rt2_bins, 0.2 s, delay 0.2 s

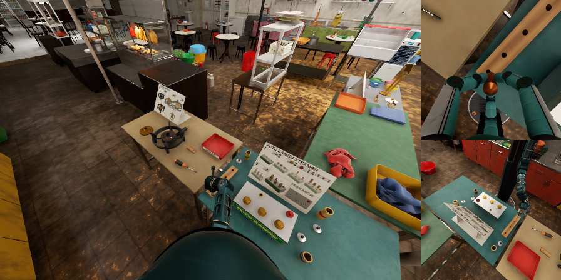R 524 14 104, 29 1 -96, -45 -88 -15, 14, tips 0 -16 151, 14 8 151, -12 7 151. Base. Camera 111 5 971, 69 4 -72, 6 -100 0

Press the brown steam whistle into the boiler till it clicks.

0 123 94 141 130 131 105 255 128 130 126 126 127 126 130 127 126 128 128 128
